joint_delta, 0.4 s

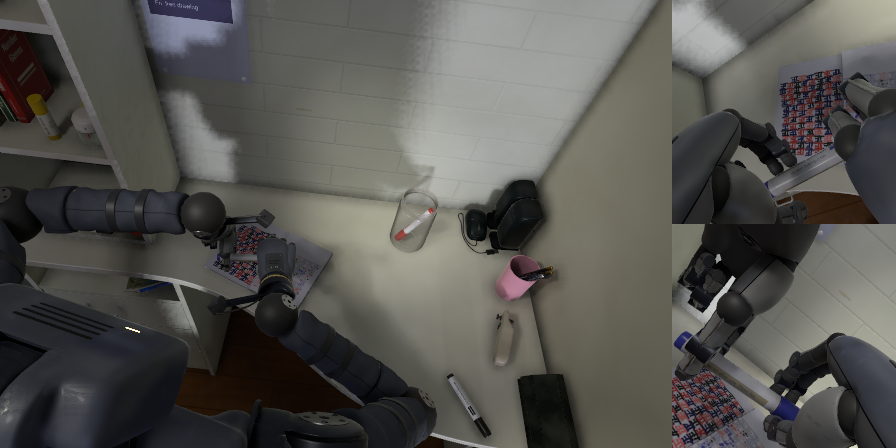R joints 26 33 -48 137 -7 -79 51, 487 -85 153, 49 10 -86, 85 15 50, 12, tips 16 33 124, 24 61 125, 6 60 125, -10 43 56, -22 42 51. L joints 85 19 -86 106 65 -96 95, 475 -1 154, -26 -4 -97, -95 -17 26, 31, tips 14 -24 124, 24 -70 125, 6 -70 125, -10 -40 61, -21 -39 55. Torso joints 627. Camera -19 -201 957, 61 -2 -79, 8 -99 9

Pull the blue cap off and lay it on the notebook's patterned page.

R500499500500499499500488t501509498i499495499m500496498r500500500l501499501 L508525510518511494490509t501505500i500496500m500496500r500500503l500500503
